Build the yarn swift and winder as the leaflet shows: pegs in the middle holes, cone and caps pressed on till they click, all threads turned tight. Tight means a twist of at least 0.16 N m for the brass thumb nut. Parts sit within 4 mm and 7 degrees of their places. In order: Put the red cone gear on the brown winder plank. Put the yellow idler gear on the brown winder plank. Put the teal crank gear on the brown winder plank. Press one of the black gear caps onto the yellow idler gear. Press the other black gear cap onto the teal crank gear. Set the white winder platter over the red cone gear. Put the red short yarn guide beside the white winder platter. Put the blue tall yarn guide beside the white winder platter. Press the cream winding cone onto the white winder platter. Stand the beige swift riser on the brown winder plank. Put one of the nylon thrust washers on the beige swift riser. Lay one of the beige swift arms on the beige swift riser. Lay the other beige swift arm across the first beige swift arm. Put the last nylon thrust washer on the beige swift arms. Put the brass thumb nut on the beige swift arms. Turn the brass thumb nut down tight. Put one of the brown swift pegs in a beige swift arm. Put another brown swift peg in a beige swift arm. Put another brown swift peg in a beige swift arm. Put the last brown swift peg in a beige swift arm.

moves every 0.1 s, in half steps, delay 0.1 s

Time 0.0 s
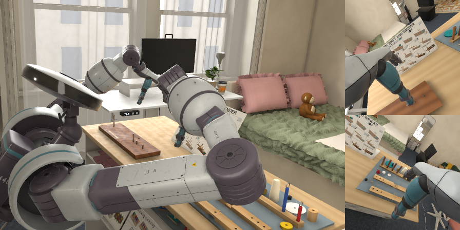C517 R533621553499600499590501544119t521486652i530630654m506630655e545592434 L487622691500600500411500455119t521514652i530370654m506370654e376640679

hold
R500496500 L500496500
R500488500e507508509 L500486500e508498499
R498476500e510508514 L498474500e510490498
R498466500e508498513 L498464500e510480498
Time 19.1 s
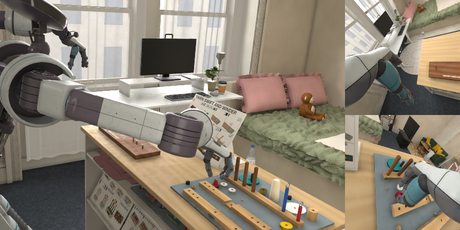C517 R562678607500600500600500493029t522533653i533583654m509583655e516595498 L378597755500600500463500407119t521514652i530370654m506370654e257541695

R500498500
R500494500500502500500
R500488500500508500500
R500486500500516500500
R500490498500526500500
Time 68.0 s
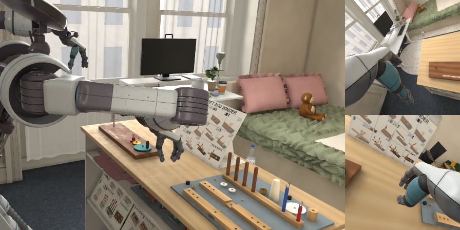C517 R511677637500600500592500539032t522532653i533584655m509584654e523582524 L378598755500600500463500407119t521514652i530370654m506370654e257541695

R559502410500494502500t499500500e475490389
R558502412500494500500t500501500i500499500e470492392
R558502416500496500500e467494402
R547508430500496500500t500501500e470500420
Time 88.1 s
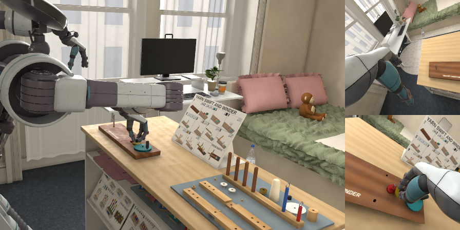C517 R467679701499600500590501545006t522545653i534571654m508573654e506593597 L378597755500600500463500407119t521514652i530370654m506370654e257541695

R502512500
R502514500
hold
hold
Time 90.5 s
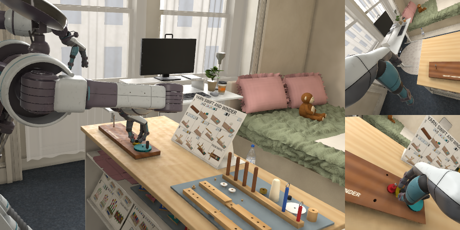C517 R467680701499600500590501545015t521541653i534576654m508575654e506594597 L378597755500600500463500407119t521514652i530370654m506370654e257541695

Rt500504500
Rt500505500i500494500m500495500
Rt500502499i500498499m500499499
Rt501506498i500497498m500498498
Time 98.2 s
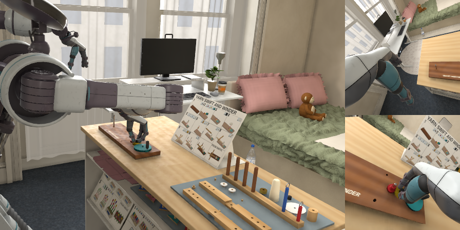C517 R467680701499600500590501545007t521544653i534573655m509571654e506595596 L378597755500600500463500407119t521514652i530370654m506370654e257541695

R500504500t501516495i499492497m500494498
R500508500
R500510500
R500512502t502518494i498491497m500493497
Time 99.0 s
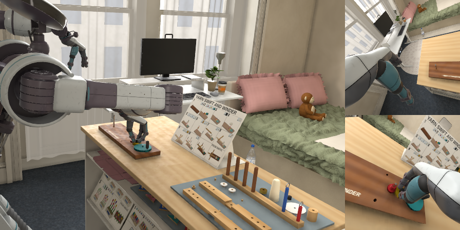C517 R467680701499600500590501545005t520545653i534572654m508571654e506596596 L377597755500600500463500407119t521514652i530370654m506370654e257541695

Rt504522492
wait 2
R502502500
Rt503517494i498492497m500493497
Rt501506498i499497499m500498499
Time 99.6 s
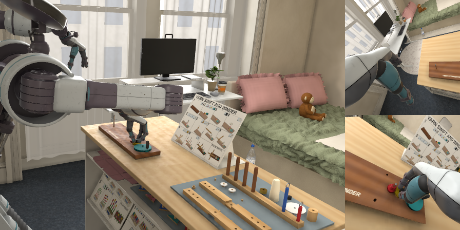C517 R467680701499600500590501545005t520546653i534572654m508571654e506596596 L378597755500600500463500407119t521514652i530370654m506370654e257541695

R500504500t500499500i500501500m500501500
hold
Ri500501500m500501500
Rt500500499i500501500m500501500
Rt500499500i500502500m500502500
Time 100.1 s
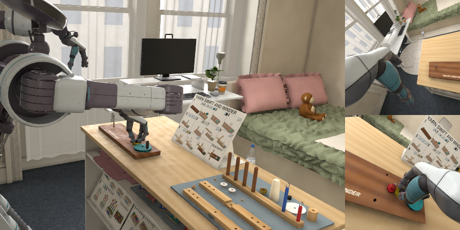C517 R467680701499600500590501545009t520543653i534573654m508572654e506596596 L378597755500600500463500407119t521514652i530370654m506370654e257541695

Ri500503500
Rt500499500m500502500
hold
R502500500
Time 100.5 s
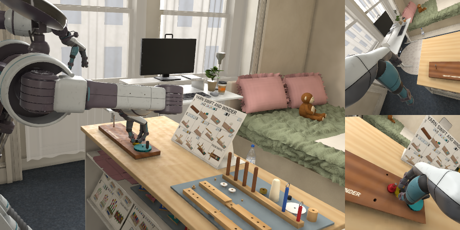C517 R467681701499600500590501545011t520542653i534574654m508574654e506596596 L378597755500600500463500407119t521514652i530370654m506370654e257541695

R502494500i500502501
R502486502i500502501
R502480502i500500501
R502480500t501500500i500499500
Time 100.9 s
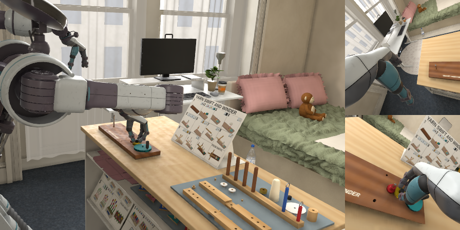C517 R467679701499600500590501545013t520542652i534576655m508574654e506595596 L378597755500600500463500407119t521514652i530370654m506370654e257541695

R500486500t501499501
R500492500
Rm501501501
Rm501501500
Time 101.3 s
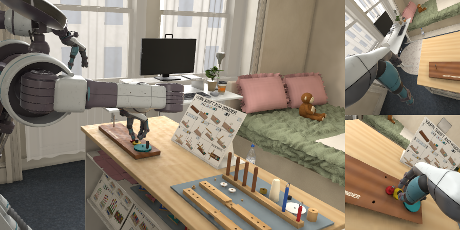C517 R467676701499600500590501545013t521541653i534575655m508574654e506594596 L378597755500600500463500407119t521514652i530370654m506370654e257541695

Rt501502500i500498500m501499500
Rt501506500i500495500m500495500
Ri500495500
Rt500505500i500495500m500495500
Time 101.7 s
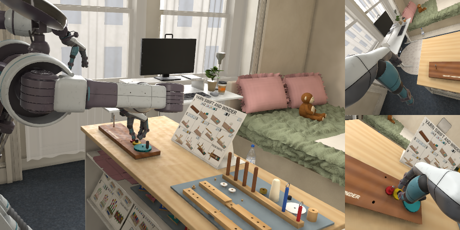C517 R467676701499600500590501545007t522544653i534572655m509572655e506594596 L378597755500600500463500407119t521514652i530370654m506370654e257541695

Rt500505500i500495500m500495500
Rt500505500i500494500m500495500
Rt500503499i500498499m500498499
Rt501510497i499494498m499495498
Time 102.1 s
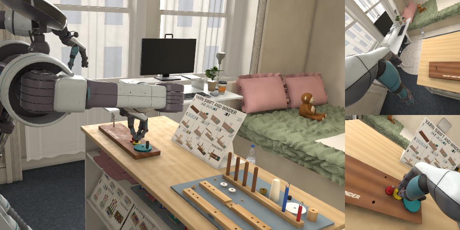C517 R467676701499600500590501545000t522550654i534566655m509566655e506594596 L378597755500600500463500407119t521514652i530370654m506370654e257541695

Rt501518493i498491496m499491496
Rt502523491i497488496m499489495
Rt502515494i498492497m500493497
Rt501507498i499496499m500497499
R502506500t500499500i501500500m499501501
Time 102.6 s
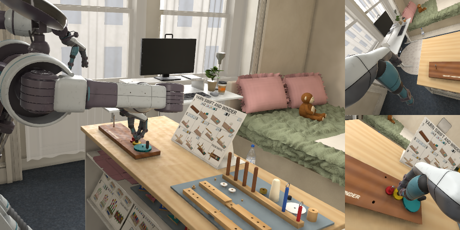C517 R467676701499600500590501545000t522554652i533564654m509563653e506594596 L378597755500600500463500407119t521514652i530370654m506370654e257541695

R502512500m499501500
R502516500
R500516500t500505498i499498499m500499500
R500516500t501514495i498493497m500495498
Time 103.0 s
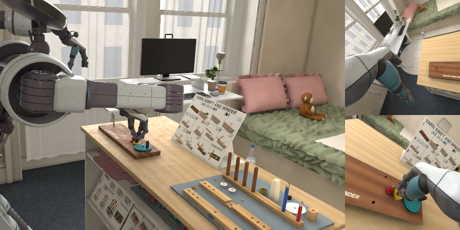C517 R468677701500600500590500545000t522552653i535565655m508564653e506594596 L378597755500600500463500407119t521514652i530370654m506370654e257541695

Rt502522491i497490496m499491496
Ri497490496
R500516502
hold
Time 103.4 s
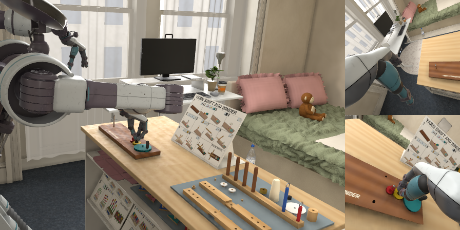C517 R467677701499600500589501545000t521554652i534563654m507562653e506595596 L377597755500600500463500407119t521514652i530370654m506370654e257541695

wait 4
R502506502
R504506501t503520492
R513494496500502500500t502510496i499497498m501499498
R524478488500504500500t501493500i501510501m501510501
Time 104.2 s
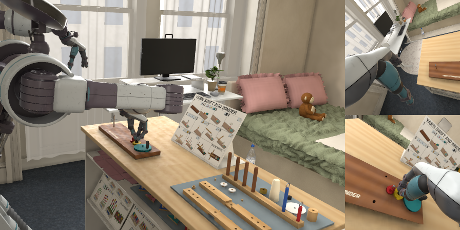C517 R467677701499600500589501545000t521554652i534563654m507562653e506595596 L377597755500600500463500407119t521514652i530370654m506370654e257541695

R545462471500508500500t501484501i500513501m501514502e524474461
R564454455500510500500t500482502i499515501m501511501e531466444
R580456444500512500500t499485501i499511500m501512501e535468429
R587464439500512502500e535472420
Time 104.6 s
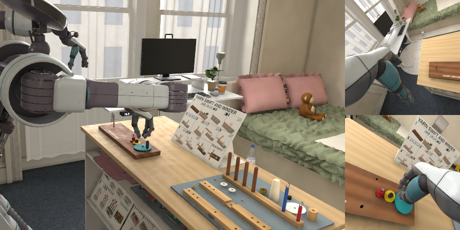C517 R476671696499600500592501540013t522541653i534576655m509574654e511591588 L378597756500600500463500407119t521514652i530370654m506370654e257541695

R591476435500514502500i500503500e533480418
R595478438500514500500e529480419
R595482436498514500500e525484421
R595482436498514500500e521484420
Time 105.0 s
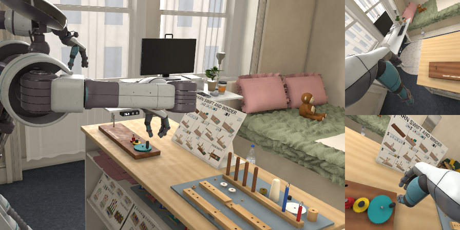C517 R495665683499600500595501531028t521534653i533582655m509582654e518586571 L378597755500600500463500407119t521514652i530370654m506370654e257541695

R595484434500514500500e516486422
R595484434500514500500e514486423
R595484434500516500500e512488425
R595484434498516500500e507490428
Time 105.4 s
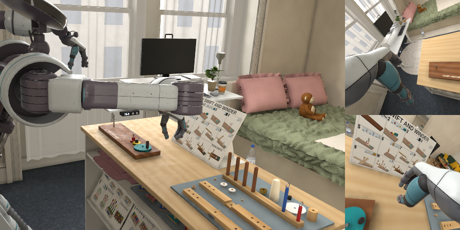C517 R515661669499600500598501521028t521534653i533582655m509582654e522582554 L378597755500600500463500407119t521514652i530370654m506370654e257541695

R595482436498514500500e505488432
R595484436500514500500e502488434
R593488434500514500500e502492438
R595482434500514498500e499490439
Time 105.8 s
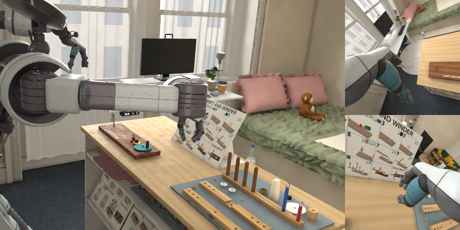C517 R535658655498600500599502511028t521534653i533582655m509582654e523580539 L378597755500600500463500407119t521514652i530370654m506370654e257541696

R595484434500514498500e498492445
R595484434500514500500e498492451
R593484436498514500500e497494457
R595482436500514498500e496494461
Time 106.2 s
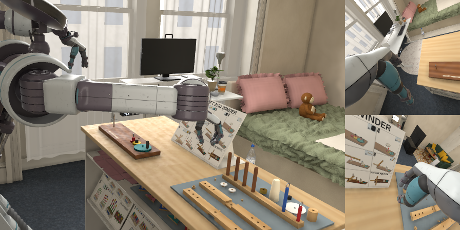C517 R556654642498600500600502500028t521534653i533582655m509582654e523579527 L378597755500600500463500407119t521514652i530370654m506370654e257541695

R595488434500516498500e496496463
R595494434500516500500e495498467
R595498434500514500500e496500475
R595502436500514498500e497504481
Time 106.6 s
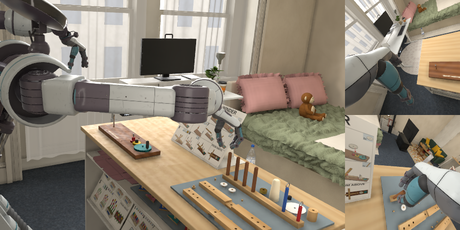C517 R576652628498600500599502489028t521534653i533582655m509582654e522578520 L378597755500600500463500407119t521514652i530370654m506370654e257541695

R593514434498514498500e498510486
R593520436500514498500e500512490
R593528438500514498500e500514498
R590534439500514498500e500518502
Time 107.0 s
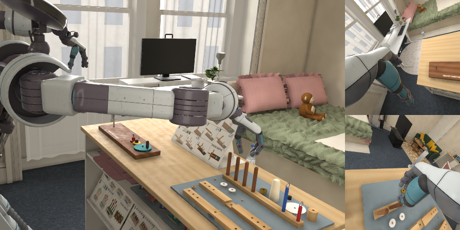C517 R596654614498600500598502479028t521534653i533582655m509582654e521579516 L378597755500600500463500407119t521514652i530370654m506370654e257541695

R588540439500514498500e501522508
R588544439500514498500e502526514
R588544441500512498500e504526525
R586548443498512498500e501528531
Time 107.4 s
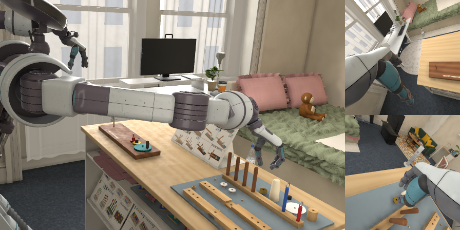C517 R615661601498600500595502469028t521534653i533582655m509582654e522583518 L378597755500600500463500407119t521514652i530370654m506370654e257541695

R579550446499512496500e502532537
R568554454501512496500e504536541
R550554467500508498500e500534536
R529554482e499532530
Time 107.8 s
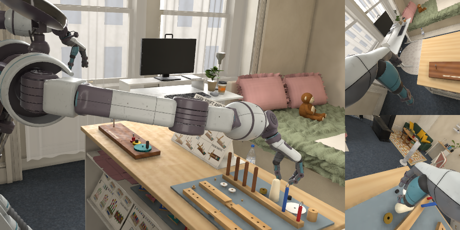C517 R632672590498600500592502461028t521534653i533582655m509582654e522590526 L378597755500600500463500407119t521514652i530370654m506370654e257541695

R513542494
R502528498
R498516502
R497508504500502498500
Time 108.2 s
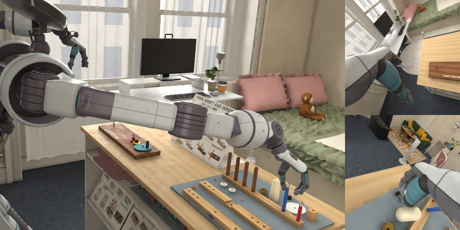C517 R636680587498600500592502460028t521534653i533582655m509582654e522595531 L378597755500600500463500407119t521514652i530370654m506370654e257541695

hold
hold
hold
R500502500
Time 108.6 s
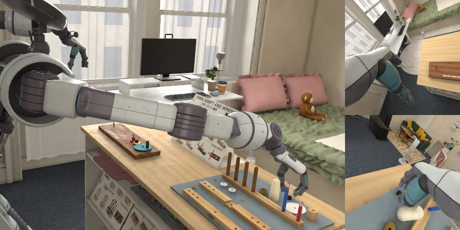C517 R636682587499600500591501459028t521534653i533582655m509582654e522596531 L378597755500600500463500407119t521514652i530370654m506370654e257541695

R502506500
R502514502
R500522502
R500524502
